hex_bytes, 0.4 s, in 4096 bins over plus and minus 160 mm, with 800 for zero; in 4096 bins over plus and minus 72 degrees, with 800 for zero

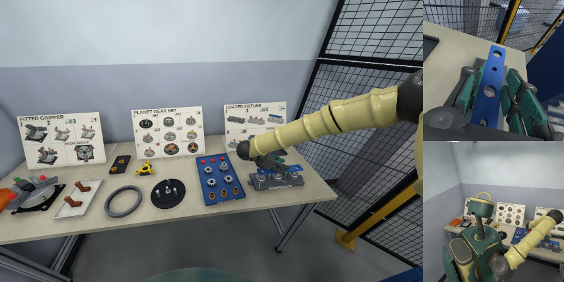R 344 545 525, 84 53 10, 13 -1 -99, 35. Head 23 37. Camera 656, 0 60 80, 100 0 0

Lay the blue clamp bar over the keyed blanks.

7E97F9807800800800D12800800
